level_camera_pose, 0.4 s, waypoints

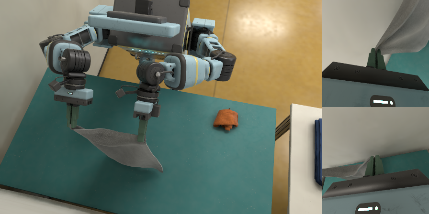R -329 783 309, -16 59 -79, -98 2 21, 3. L -96 781 256, -17 57 -81, 12 82 55, 3. Base. Camera 2106, -4 91 42, 100 4 0
R418696327484559421402502521003 L476695314483557419512582555003 B500500500

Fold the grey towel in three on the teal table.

R418696327484559421402502521000 L476695314483557419513582555000 B496505500
